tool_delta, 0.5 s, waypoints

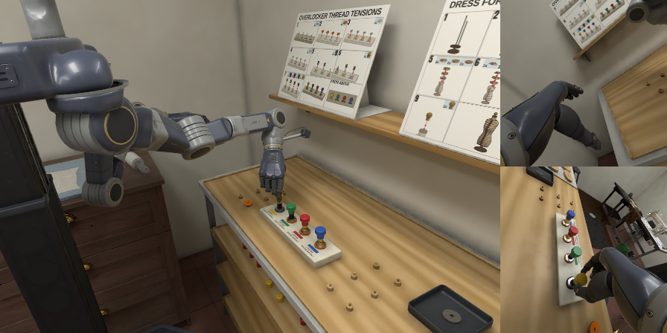R 49 502 890, 0 100 0, -12 0 -99, 14, tips 15 26 125, 15 67 125, 6 44 74, -10 40 66, -22 39 60. L -232 388 1188, 45 87 21, -78 50 -37, 96, tips 15 12 123, 21 -106 124, 4 -106 125, -13 -107 122, -28 -104 102. Base. Camera 589, -3 41 91, 100 8 0

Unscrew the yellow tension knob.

R500500500501500436486t501519495i502484495m500500495r500500495l501501496 L500500500500500500500 B500500500
